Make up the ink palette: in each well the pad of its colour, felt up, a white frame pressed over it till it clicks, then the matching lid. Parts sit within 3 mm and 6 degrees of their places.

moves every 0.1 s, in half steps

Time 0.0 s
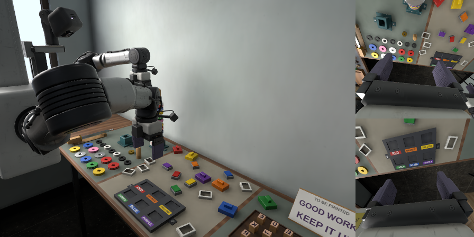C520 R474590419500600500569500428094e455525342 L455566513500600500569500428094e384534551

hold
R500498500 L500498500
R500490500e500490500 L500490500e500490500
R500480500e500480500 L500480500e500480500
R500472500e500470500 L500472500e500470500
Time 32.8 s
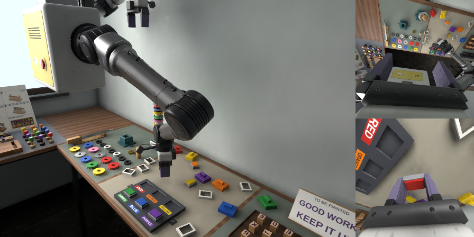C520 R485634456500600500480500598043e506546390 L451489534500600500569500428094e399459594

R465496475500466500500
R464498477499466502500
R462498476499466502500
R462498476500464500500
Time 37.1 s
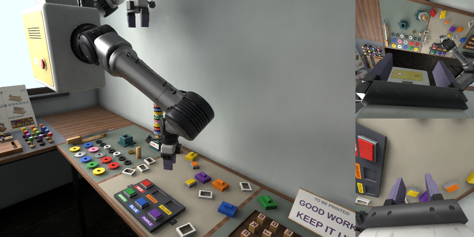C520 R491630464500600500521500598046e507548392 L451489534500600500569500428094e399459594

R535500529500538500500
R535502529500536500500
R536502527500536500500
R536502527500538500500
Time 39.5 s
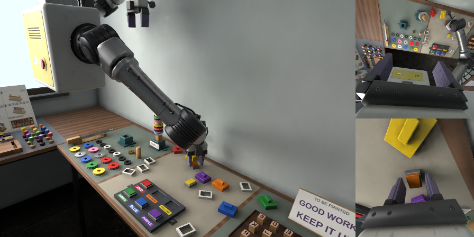C520 R521642487500600500597501523046e505566413 L451489534500600500569500428094e399459594

R499518502
hold
hold
hold
hold
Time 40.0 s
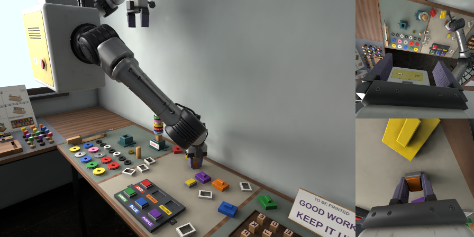C520 R521643488500600500597500523031e505566414 L451489534500600500569500428094e399459594

R491480485501494498496
R477462468500488500500
R462464443500484500500
R449474429500480500500
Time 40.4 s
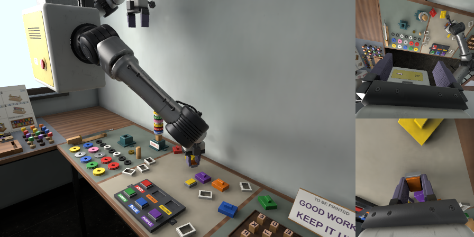C520 R516637481500600500595499531031e506561405 L451489534500600500569500428094e399459594

R443482422499480502500
R442488419499480502500
R443492417500478500500
R440494418500478500500
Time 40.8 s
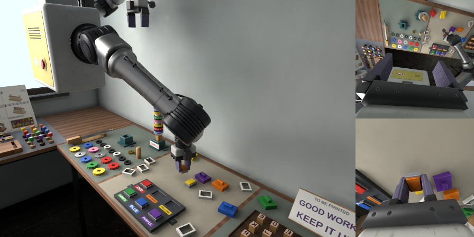C520 R504634463500600500589500546031e504550390 L451489534500600500569500428094e399459594

R440496418500478500500
R442498419500478500500
R442500419499480502500
R442504419499480502500
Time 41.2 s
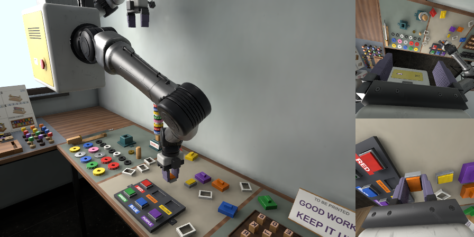C520 R491634445500600500580500560031e502539380 L451489534500600500569500428094e399459594

R448508426500480500500
R456512436500482500500
R474512464
R492512490
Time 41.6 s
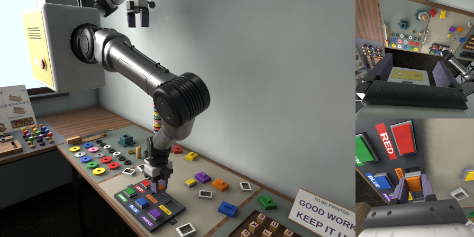C520 R482636431500600500572500569031e501533375 L451489533500600500569500428094e399459594

R500510500
R500506500
hold
hold
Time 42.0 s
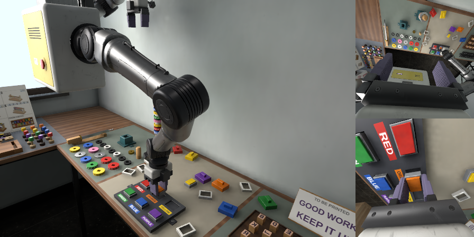C520 R482637431500600500573500569031e500534375 L451489534500600500569500428094e399459594

hold
R500510500
R500520500500498500500
R500522500
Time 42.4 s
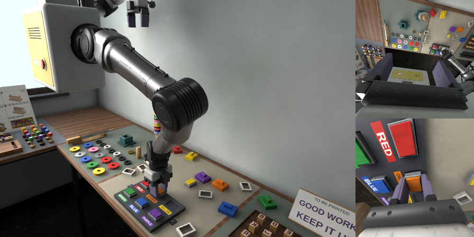C520 R482640431500600500572500569031e500536376 L451489534500600500569500428094e399459594

R500516500500500500511
hold
R500502500
R500502500
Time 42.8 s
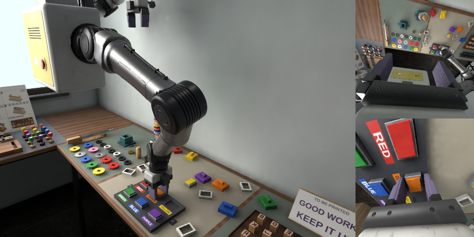C520 R482642431500600500572500569042e499537376 L451489534500600500569500428094e399459594

hold
hold
R514474508
R532452521500502500512
R562456537
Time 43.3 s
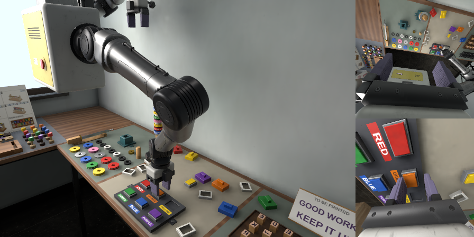C520 R485637433500600500573500569042e501534376 L451489534500600500569500428094e399459594

R582472552500502500500
R589486560500504500500
R591498561
R585508554500502500500
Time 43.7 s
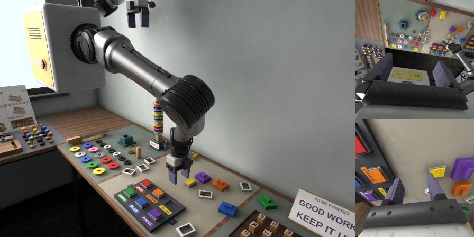C520 R504633446500600500574500567054e504536381 L451489534500600500569500428094e399459594

R572516546500502500500
R540518527
R513514510
R500510500
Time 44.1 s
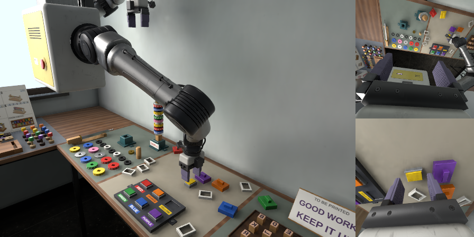C520 R514636452499600500575500567054e506543386 L451489534500600500569500428094e399459594

R499506497
hold
R500500500
hold
hold
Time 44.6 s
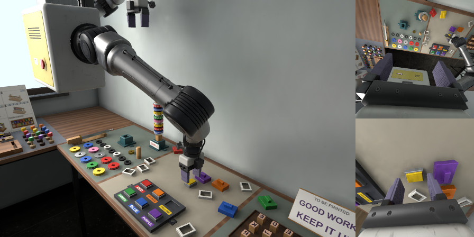C520 R514637452500600500575500567054e505543386 L451489534500600500569500428094e399459594

R500520500
R500538500500502500485
R498532499
R500518500
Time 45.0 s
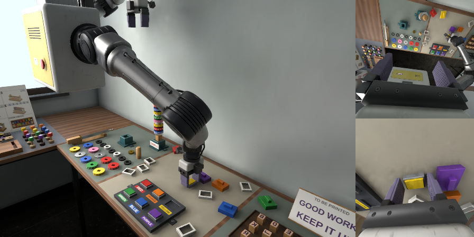C520 R514643452500600500575500566054e504547388 L451489534500600500569500428094e399459594

hold
R500502500
hold
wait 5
R498500499
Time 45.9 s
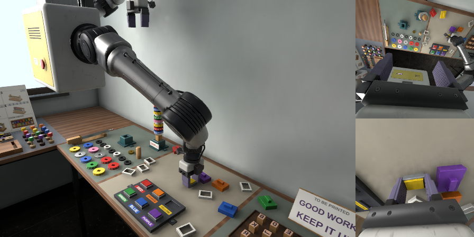C520 R514643452500600500575500566043e504547388 L451489534500600500569500428094e399459594

hold
hold
hold
R499488497500510500500
R496476494500520500500
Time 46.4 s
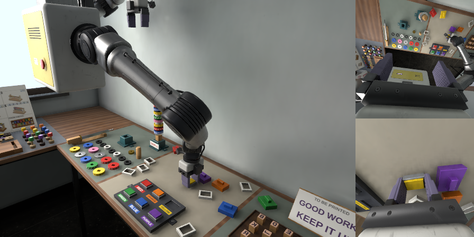C520 R513642452500600500577500564043e504547388 L451489534500600500569500428094e399459594

R493472486500530500500
R488476477500536500500
R485482471500538500500
R485486471500538500500
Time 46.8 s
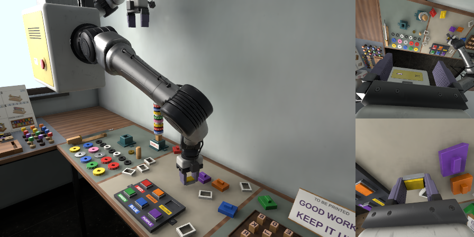C520 R511637447500600500591500542043e504541383 L451489534500600500569500428094e399459594

R484488468500538500500
R484490468500538500500
R484492468500538500500
R482494468500538500500
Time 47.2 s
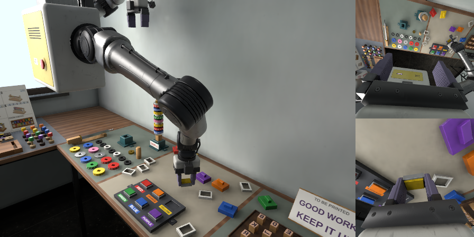C520 R508635440500600500599500514043e503535379 L451489534500600500569500428094e399459594

R482494468500536500500
R482496468500536500500
R482496468500538500500
R484498467500538500500
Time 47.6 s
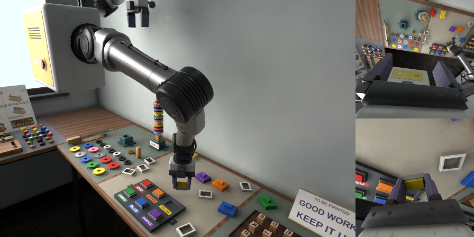C520 R504634434500600500599500489043e502529376 L451489534500600500569500428094e399459594

R484498468500538500500
R482498468499538502500
R482500468499538502500
R482502468500538500500
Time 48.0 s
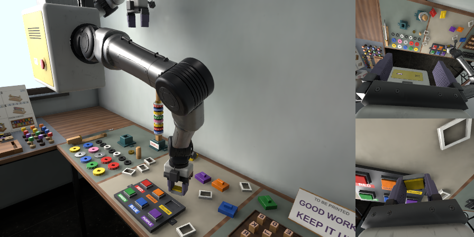C520 R500634426500600500590500457043e502524374 L451489534500600500569500428094e399459594

R482502468500538500500
R482504468500538500500
R485506471500536500500
R487510476500530500500
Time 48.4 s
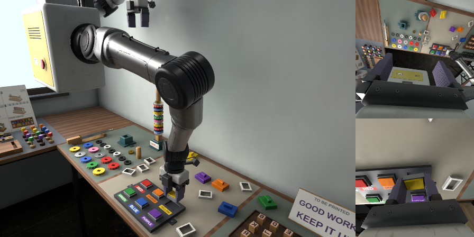C520 R496635419500600500575500433043e502521373 L451489534500600500569500428094e399459594

R493512486500518500500
R498514495
R500510500
hold
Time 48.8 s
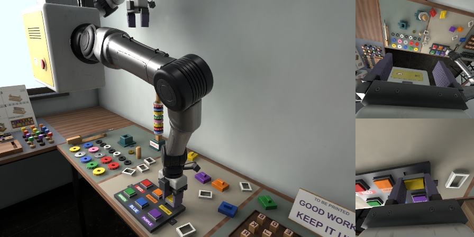C520 R495637417500600500569500428043e501523373 L451489534500600500569500428094e399459594

R500502500
hold
hold
hold
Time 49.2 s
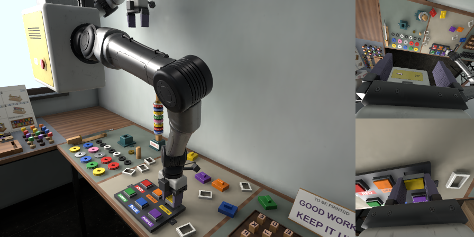C520 R495638417500600500569500428043e501523373 L451489534500600500569500428094e399459594

R500508500
R501518498
R498520499
R498516499500500500511
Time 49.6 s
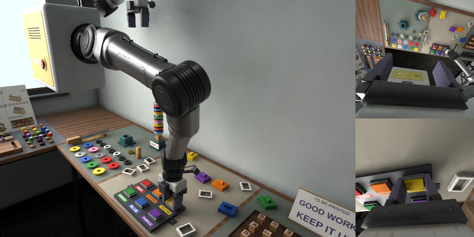C520 R495640417500600500569500428043e500526372 L451489534500600500569500428094e399459594

hold
R500504500
hold
hold
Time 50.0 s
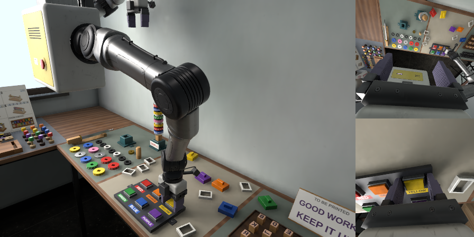C520 R495642417500600500569500428054e500527372 L451489534500600500569500428094e399459594

hold
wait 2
R490476513500496500500
R474452528500492500511
R455456550500488500500
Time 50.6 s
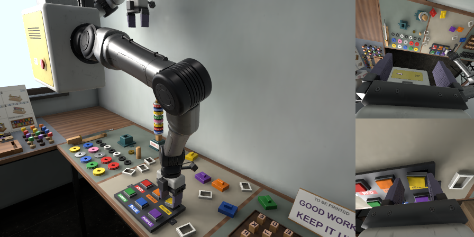C520 R493636419500600500571499430055e501524373 L451489533500600500569500428094e399459594

R433474575500484500500
R415492595504482502500e484574510
R415506600505480504500
R424512595505480504500
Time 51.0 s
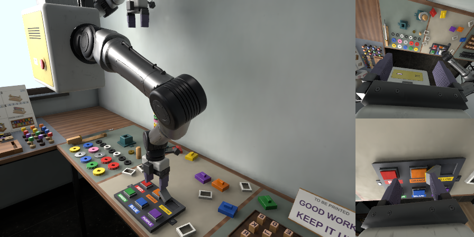C520 R478632436501600499579498439065e498537374 L451489534500600500569500428094e399459594

R424502584503480503500
R426502581502482501500
R426504585502482501500
R424508584500482500500
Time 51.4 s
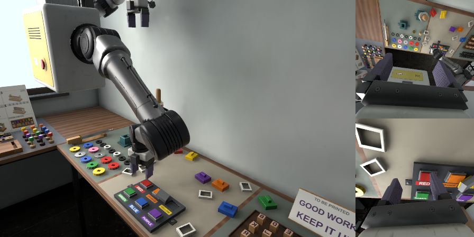C520 R461633454500600500587500451065e489560383 L451489534500600500569500428094e399459594

R428512582500482500500
R434518573500484500500
R443520562500486500500
R468518536500492500500
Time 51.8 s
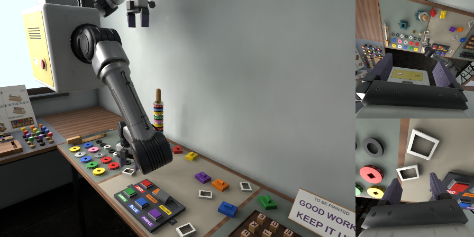C520 R447636469500600500592499461065e479579397 L451489534500600500569500428094e399459594

R491514511
R501510498
hold
R500502500
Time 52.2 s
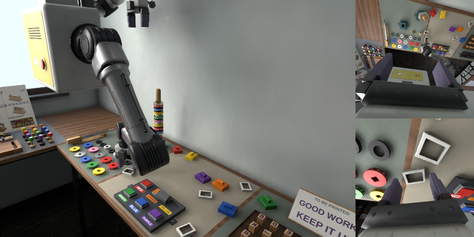C520 R445639472500600500593499463065e478580399 L451489534500600500569500428094e399459594

hold
hold
hold
R500518500
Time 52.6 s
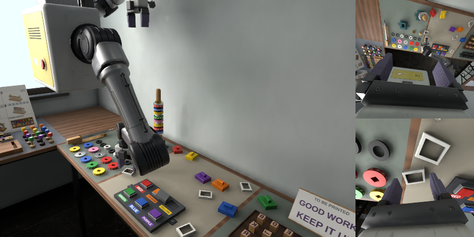C520 R445639472500600500593500463065e478580398 L451489534500600500569500428094e399459594

R503534499500498500475e503500503
R501528498e505500504
R502516501
hold
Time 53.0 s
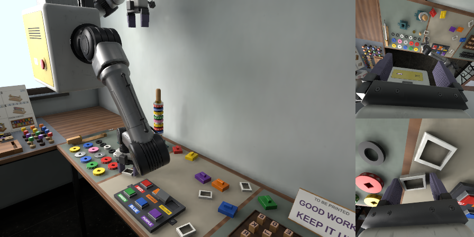C520 R445644472500600500593499464062e478581399 L451489534500600500569500428094e399459594

hold
hold
hold
hold
hold
